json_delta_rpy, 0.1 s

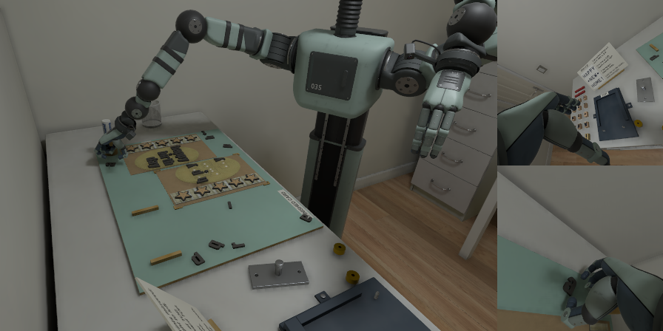R 521 -554 31, 0 0 -100, 53 -85 0, 23, tips 14 14 91, 14 64 92, 5 36 63, -8 34 55. L 505 294 347, 0 0 -100, -100 0 0, 81, tips 13 10 103, 18 -89 104, 3 -89 105, -11 -90 102. Base. Camera 1115 298 584, -75 -43 -50, -52 85 5

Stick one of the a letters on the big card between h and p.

{"right": {"position": {"x": 2.6, "y": -1.7, "z": -0.3}, "rotation": {"roll": 0.0, "pitch": 0.2, "yaw": 0.8}}}
